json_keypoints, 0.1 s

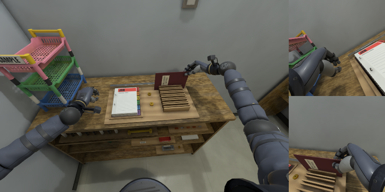R 695 -356 152, 21 65 -73, 98 -17 13, 10, tips 15 34 124, 21 59 125, 4 59 125, -13 59 122, -28 61 110. L 609 202 107, 55 -15 -82, -83 5 -56, 8, tips 15 -35 124, 21 -58 126, 4 -58 125, -12 -59 122, -28 -61 109. Base. Head -8 48. Camera 128 -10 612, 66 -9 -75, -13 -99 0
{"right": {"points": [669.7, -433.1, 240.0, 680.7, -353.0, 150.1, 709.6, -358.1, 154.0], "thumb": [15.4, 34.5, 124.2], "index": [21.0, 59.0, 125.2], "middle": [3.9, 59.2, 125.4], "ring": [-12.5, 59.2, 121.6], "little": [-27.8, 60.9, 109.7]}, "left": {"points": [542.6, 219.6, 205.2, 596.9, 202.3, 98.7, 620.2, 201.0, 114.5], "thumb": [14.9, -35.0, 124.3], "index": [20.7, -58.0, 125.8], "middle": [4.1, -58.2, 124.8], "ring": [-12.5, -59.4, 121.8], "little": [-27.8, -60.8, 109.4]}, "base": [0.0, 0.0, 0.000], "head": [-0.133, 0.845]}

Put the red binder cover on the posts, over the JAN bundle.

{"right": {"points": [669.6, -433.5, 240.3, 685.2, -354.2, 151.0, 704.9, -357.7, 153.7], "thumb": [15.4, 39.0, 124.2], "index": [21.0, 54.3, 125.2], "middle": [3.9, 53.4, 125.5], "ring": [-12.5, 54.8, 121.6], "little": [-27.9, 54.0, 109.2]}, "left": {"points": [542.6, 219.4, 205.2, 597.0, 202.2, 98.7, 620.2, 200.9, 114.5], "thumb": [14.8, -35.4, 124.2], "index": [21.0, -57.1, 125.0], "middle": [4.1, -58.1, 125.2], "ring": [-12.5, -60.0, 121.7], "little": [-27.7, -60.7, 109.4]}, "base": [-0.1, 0.0, 0.000], "head": [-0.132, 0.842]}
